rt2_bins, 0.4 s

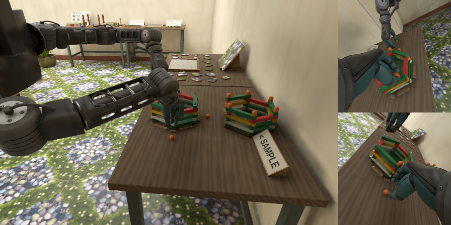R 635 6 872, 1 0 -100, 26 96 0, 29, tips 15 25 124, 24 69 125, 6 69 125, -10 41 66. L 551 235 938, 0 0 -100, -50 87 0, 9, tips 15 -32 124, 24 -56 126, 7 -58 125, -10 -42 57. Base. Camera 703 -652 1280, -10 87 -48, 99 11 -1

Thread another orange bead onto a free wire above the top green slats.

0 128 128 125 128 128 128 178 128 128 128 128 128 128 128 128 128 128 128 128 129 126 128 128 128 128 255 128 128 128 128 128 128 128 128 128 127 127 127 128 128 128
